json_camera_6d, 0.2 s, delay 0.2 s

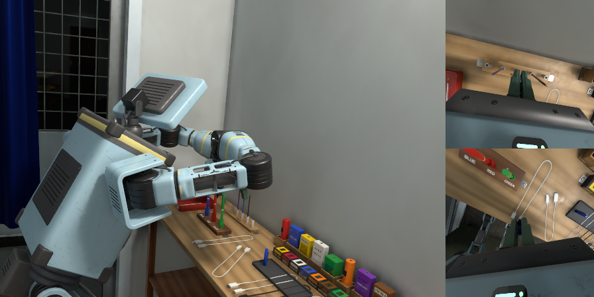R -19 168 1504, -9 97 21, 93 16 -33, 9. L 97 212 1732, 21 91 36, 45 24 -86, 3. Base. Camera 678, 9 -97 -21
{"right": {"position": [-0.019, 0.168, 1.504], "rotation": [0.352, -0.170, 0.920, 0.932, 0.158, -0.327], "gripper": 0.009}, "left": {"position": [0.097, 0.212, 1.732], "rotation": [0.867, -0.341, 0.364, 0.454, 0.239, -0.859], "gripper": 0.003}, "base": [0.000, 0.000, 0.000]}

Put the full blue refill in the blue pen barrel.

{"right": {"position": [-0.019, 0.168, 1.504], "rotation": [0.352, -0.170, 0.920, 0.932, 0.158, -0.328], "gripper": 0.000}, "left": {"position": [0.099, 0.199, 1.731], "rotation": [0.867, -0.340, 0.363, 0.454, 0.242, -0.858], "gripper": 0.000}, "base": [0.000, 0.000, 0.000]}
